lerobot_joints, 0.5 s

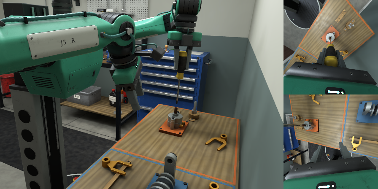R joints 99 71 -86 131 103 -73 56, 448 -232 193, 16 39 -91, 11 -92 -38, 52. L joints 105 19 -86 96 -74 98 10, 538 7 253, -1 0 -100, 93 38 -1, 29. Torso joints 606. Base. Camera 615 -777 398, -26 91 -32, 96 29 4
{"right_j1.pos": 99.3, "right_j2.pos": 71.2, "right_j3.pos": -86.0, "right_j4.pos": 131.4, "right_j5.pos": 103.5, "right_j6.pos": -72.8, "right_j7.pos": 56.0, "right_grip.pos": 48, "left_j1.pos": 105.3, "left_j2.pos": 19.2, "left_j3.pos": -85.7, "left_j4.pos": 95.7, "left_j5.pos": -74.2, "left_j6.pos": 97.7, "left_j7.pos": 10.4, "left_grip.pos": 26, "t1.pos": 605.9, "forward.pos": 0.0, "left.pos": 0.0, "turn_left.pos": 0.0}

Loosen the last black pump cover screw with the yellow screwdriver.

{"right_j1.pos": 99.2, "right_j2.pos": 71.3, "right_j3.pos": -86.0, "right_j4.pos": 131.4, "right_j5.pos": 103.4, "right_j6.pos": -72.7, "right_j7.pos": 56.0, "right_grip.pos": 48, "left_j1.pos": 100.7, "left_j2.pos": 22.6, "left_j3.pos": -81.0, "left_j4.pos": 97.8, "left_j5.pos": -77.3, "left_j6.pos": 101.4, "left_j7.pos": -55.2, "left_grip.pos": 0, "t1.pos": 606.5, "forward.pos": 0.0, "left.pos": 0.1, "turn_left.pos": 0.0}
